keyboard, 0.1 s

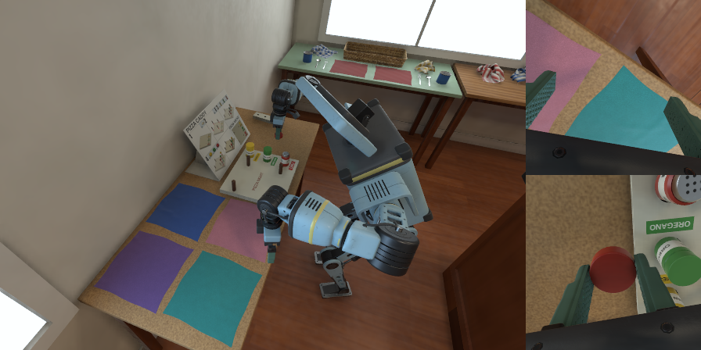R 103 811 1147, 1 100 0, -20 0 -98, 42. L 45 777 485, 0 100 0, 4 0 -100, 110. Base. Camera 1749, 2 69 72, 100 -3 0

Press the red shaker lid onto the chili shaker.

R> d7 r1 s20 q1 x10
